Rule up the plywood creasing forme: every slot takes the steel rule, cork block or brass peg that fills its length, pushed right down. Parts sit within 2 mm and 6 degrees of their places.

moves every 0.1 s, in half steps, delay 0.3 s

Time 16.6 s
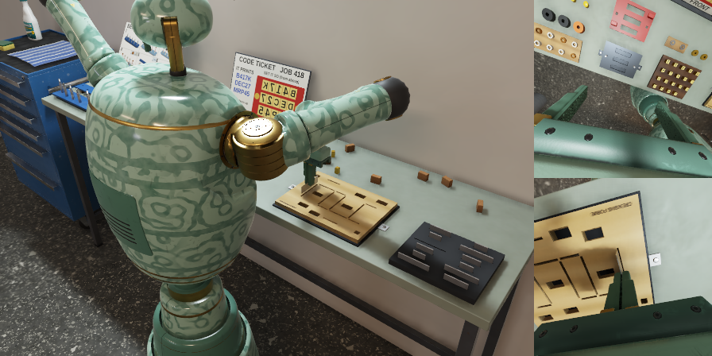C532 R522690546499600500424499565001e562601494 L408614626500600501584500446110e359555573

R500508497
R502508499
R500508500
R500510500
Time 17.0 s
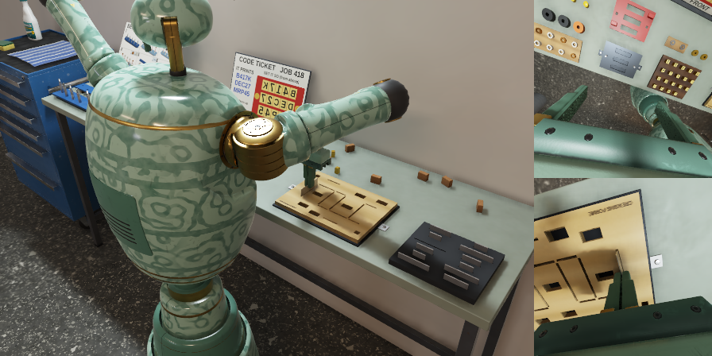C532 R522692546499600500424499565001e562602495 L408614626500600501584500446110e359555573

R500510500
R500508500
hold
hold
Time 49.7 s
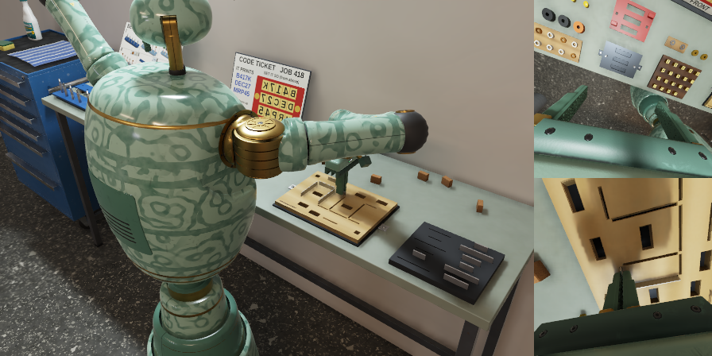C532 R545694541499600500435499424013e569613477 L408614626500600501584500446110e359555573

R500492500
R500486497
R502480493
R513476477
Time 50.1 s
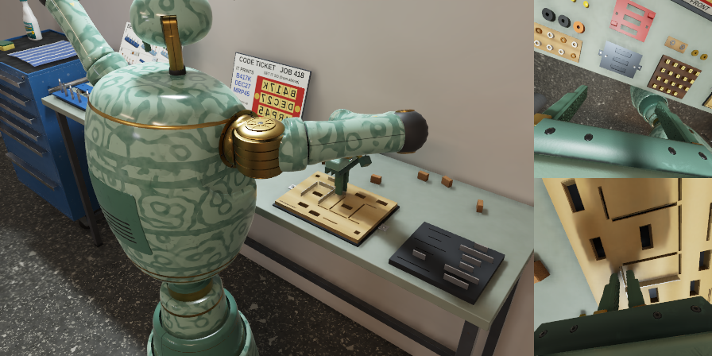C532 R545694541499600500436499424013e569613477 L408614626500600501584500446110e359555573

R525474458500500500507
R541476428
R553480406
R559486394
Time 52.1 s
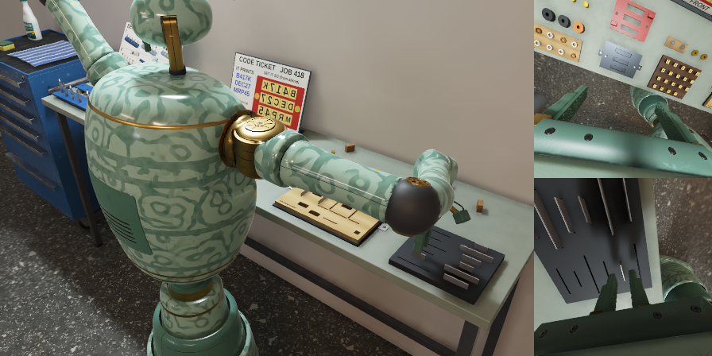C532 R585688473499600501436500424020e555612409 L408614626500600501584500446110e359555573

R498524501
R499524498
R500518497
R500510500
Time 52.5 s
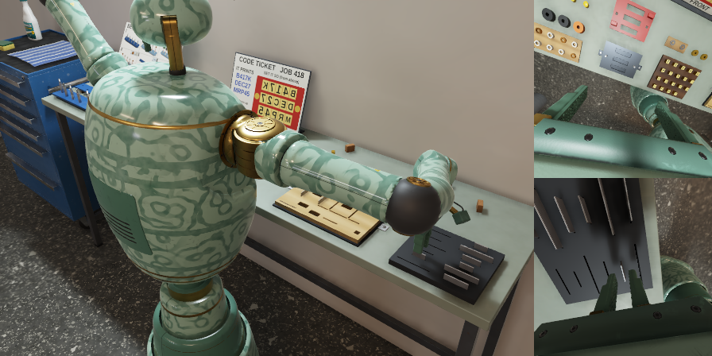C532 R585690473499600501436500424020e556612410 L408614626500600501584500446110e359555573

R500504500502500499480
R500500500
hold
hold
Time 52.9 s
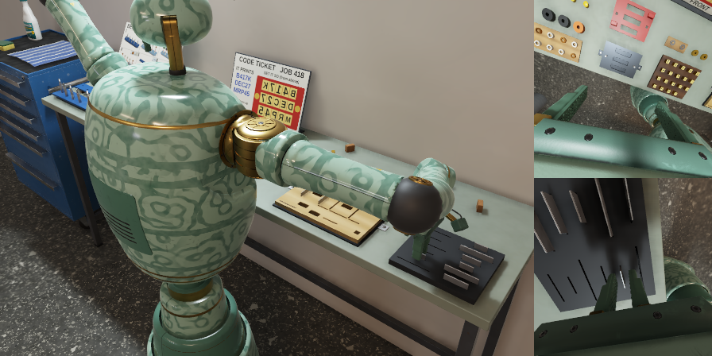C532 R585694473499600501435500424020e556612411 L408614626500600501584500446110e359555573

R500496500
R500486500
R497474502
R487466510
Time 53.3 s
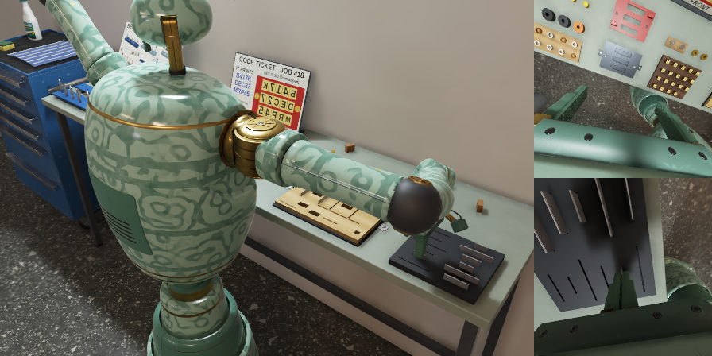C532 R585694473500600501436501424001e556612410 L408614626500600501584500446110e359555573

R476464521
R455468543
R433474564
R420482580e536492550
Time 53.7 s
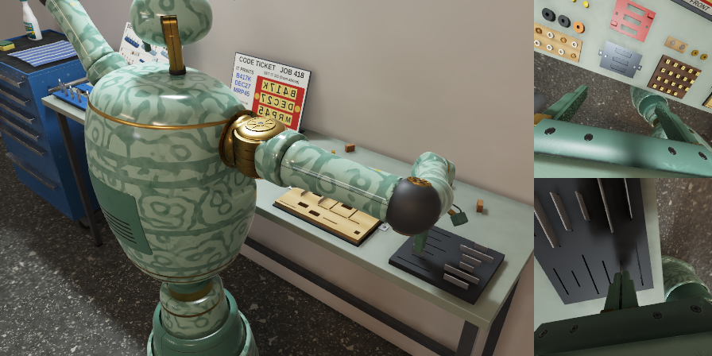C532 R583688474500600502436501424001e556611410 L408614626500600501584500446110e359555573

R412488586e541488569
R410492587e543486585
R408498587
R408500587
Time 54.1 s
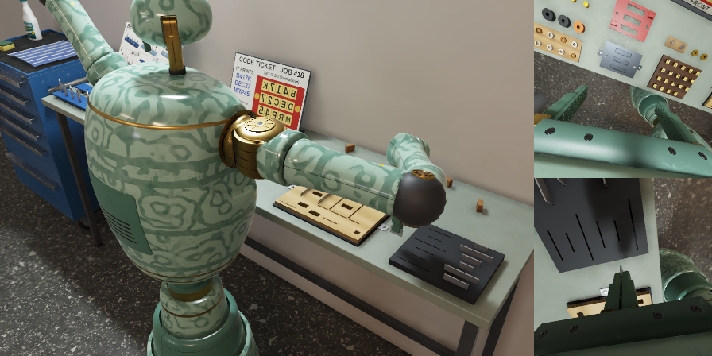C532 R570683487500600501436501424001e560611416 L408614626500600501584500446110e359555573

R408502587
R411506584
R417508579
R436514562
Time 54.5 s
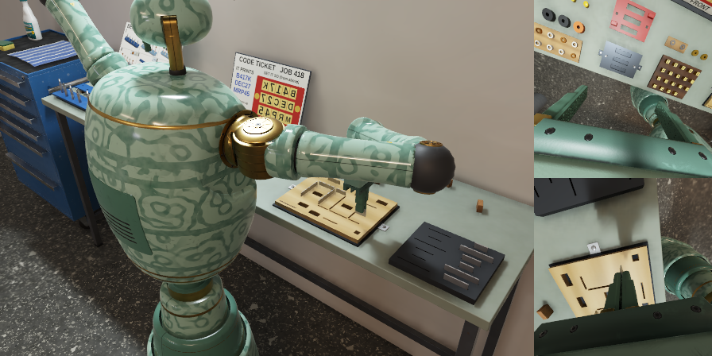C532 R551682505500600500436500424001e569608437 L408614626500600501584500446110e359555573

R458520540
R477524520
R492522506
R498512501
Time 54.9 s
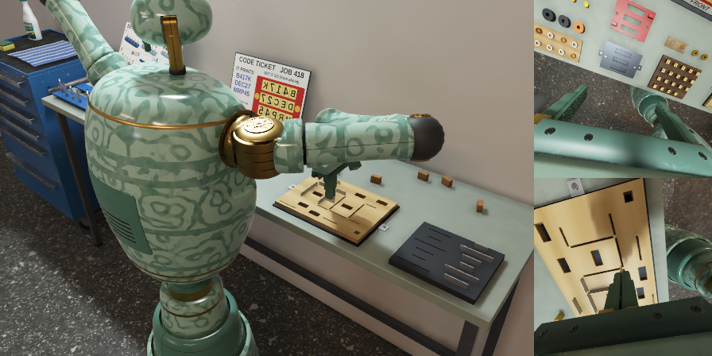C532 R534684521500600499436500424001e572608463 L408614627500600501584500446110e359555573

R500504500
hold
hold
hold
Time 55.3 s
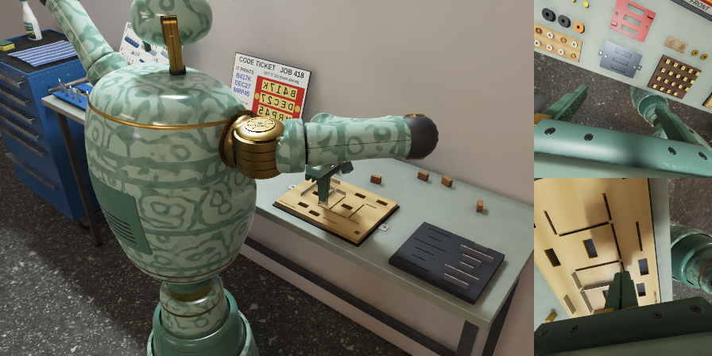C532 R531688524499600500436500424001e571611468 L408614626500600501584500446110e359555573

R499504498
R500508497
R500510497
R500508500
R500508500
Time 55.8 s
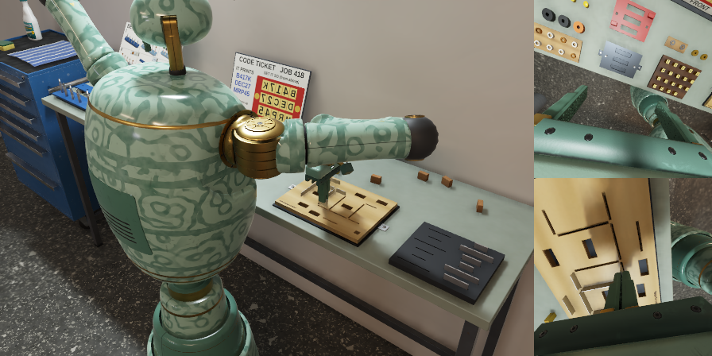C532 R531689524499600500436499424001e571612467 L408614626500600501584500446110e359555573

R500508500
R499508498
R499508498
R500508500
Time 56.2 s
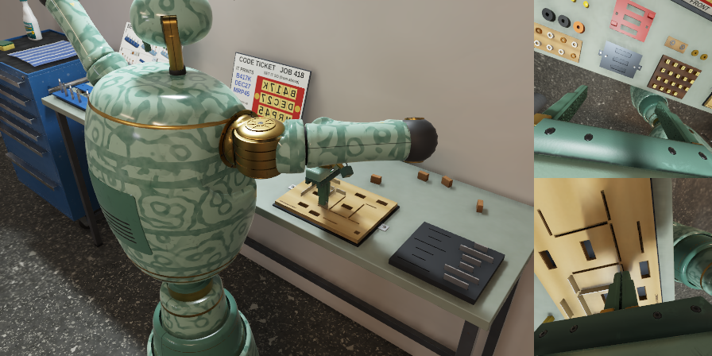C532 R531691524499600500436500424001e571612468 L408614626500600501584500446110e359555573

R500508500
R500508500
R500508500
hold
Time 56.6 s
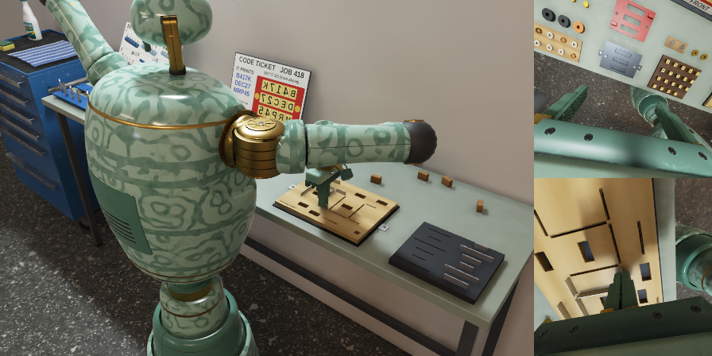C532 R531693524499600500436500424001e571614468 L408614626500600501584500446110e359555573

R499504498
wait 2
R500502500498500501512
R500500500
R500498500
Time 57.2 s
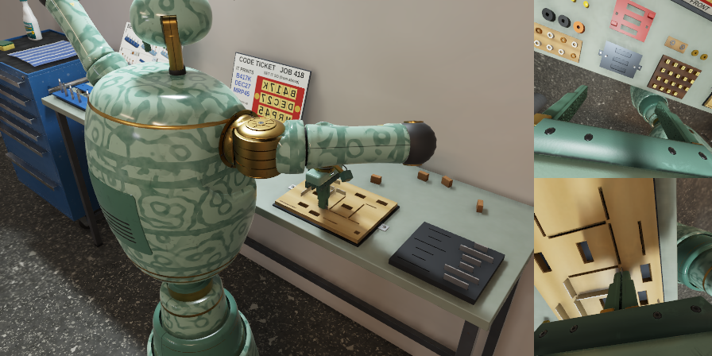C532 R531694524499600500436500424001e571614468 L408614626500600501584500446110e359555573

R499496498
R499494498
R499492498
R502486499
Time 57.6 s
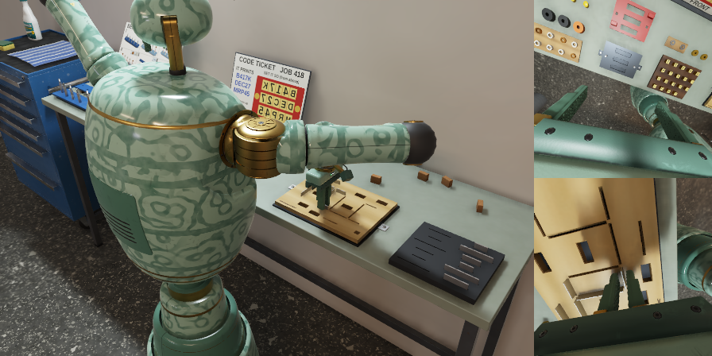C532 R531694524499600500436499424013e571614468 L408614626500600501584500446110e359555573

R506480498
R521476488
R542474475500502500507
R567476459
